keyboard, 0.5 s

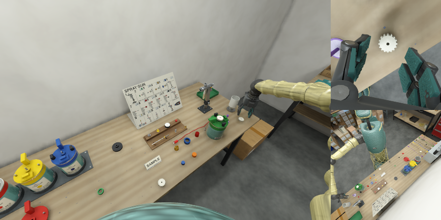R 571 733 748, -1 100 -1, 94 0 -35, 60. Base. Camera 818, 0 68 73, 100 0 0

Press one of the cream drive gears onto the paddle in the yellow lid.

> d1 f11
